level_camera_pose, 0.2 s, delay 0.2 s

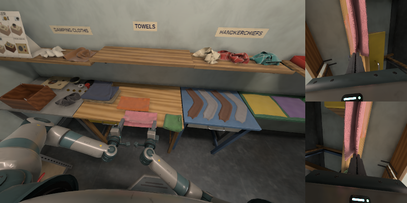R 17 669 392, 17 28 94, 3 -96 28, 3. L -225 668 411, 3 28 96, -3 96 -28, 3. Base. Camera 1487, 0 74 67, 100 0 0
R504667348517528594503404528003 L444667353503528596497596472003 B500500500

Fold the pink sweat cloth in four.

R504671345517524596503403524000 L443671350503524597497597476000
